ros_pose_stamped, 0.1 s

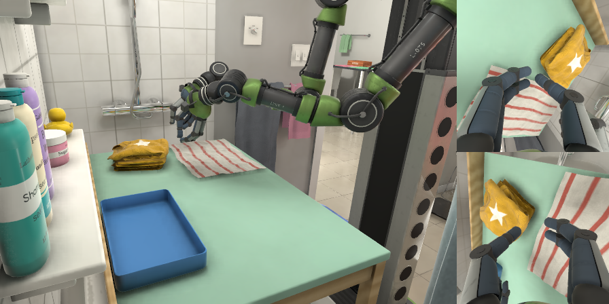R 561 -424 931, 47 -6 -88, -83 -38 -41, 37, tips 0 -28 145, 12 27 147, -12 27 147. L 601 -237 937, 35 -29 -89, 42 -80 42, 6, tips 0 12 146, 12 -11 146, -12 -11 146. Base. Camera 890 697 1238, -41 -85 -34, -91 42 3
right_pose: {position: {x: 0.5608, y: -0.4239, z: 0.9309}, orientation: {x: -0.802, y: 0.546, z: -0.218, w: 0.109}}
right_gripper: {position: 0.0372}
right_thumb: {thumb_x: 0.0000, thumb_y: -0.0277, thumb_z: 0.1451}
right_index: {index_x: 0.0115, index_y: 0.0266, index_z: 0.1465}
right_middle: {middle_x: -0.0115, middle_y: 0.0267, middle_z: 0.1466}
left_pose: {position: {x: 0.6007, y: -0.2366, z: 0.9367}, orientation: {x: 0.939, y: 0.253, z: 0.134, w: 0.189}}
left_gripper: {position: 0.0060}
left_thumb: {thumb_x: 0.0000, thumb_y: 0.0120, thumb_z: 0.1455}
left_index: {index_x: 0.0115, index_y: -0.0109, index_z: 0.1465}
left_middle: {middle_x: -0.0115, middle_y: -0.0112, middle_z: 0.1463}
base: {forward: 0.0000, left: 0.0000, turn_left: 0.000}

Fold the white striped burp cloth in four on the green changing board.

right_pose: {position: {x: 0.5462, y: -0.4103, z: 0.9307}, orientation: {x: -0.813, y: 0.532, z: -0.212, w: 0.105}}
right_gripper: {position: 0.0357}
right_thumb: {thumb_x: 0.0000, thumb_y: -0.0276, thumb_z: 0.1452}
right_index: {index_x: 0.0115, index_y: 0.0256, index_z: 0.1465}
right_middle: {middle_x: -0.0115, middle_y: 0.0247, middle_z: 0.1466}
left_pose: {position: {x: 0.5992, y: -0.2345, z: 0.9375}, orientation: {x: 0.944, y: 0.245, z: 0.129, w: 0.182}}
left_gripper: {position: 0.0148}
left_thumb: {thumb_x: 0.0000, thumb_y: 0.0200, thumb_z: 0.1455}
left_index: {index_x: 0.0115, index_y: -0.0189, index_z: 0.1465}
left_middle: {middle_x: -0.0115, middle_y: -0.0192, middle_z: 0.1463}
base: {forward: 0.0001, left: -0.0001, turn_left: 0.000}
